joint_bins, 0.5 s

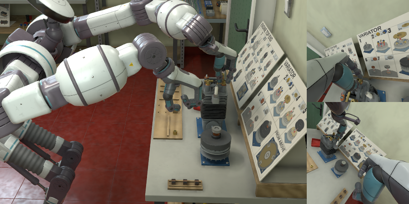R joints -5 104 61 98 103 -70 1, 718 -490 287, 0 0 -100, 94 34 0, 9, tips 24 37 133, 26 79 135, 9 54 93. L joints 145 -2 -94 64 69 -99 96, 880 -175 245, 4 3 -100, -82 -57 -5, 0, tips 12 -45 154, 34 -67 155, 9 -56 86. Torso joints 272. Base. Camera 686 -1513 896, -5 87 -49, 100 5 -1

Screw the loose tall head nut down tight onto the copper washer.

128 128 128 128 128 128 128 19 128 128 128 128 128 128 128 128 128 128 128 128 128 128 128 128 6 126 141 129 128 115 129 128 128 128 128 128 128 128
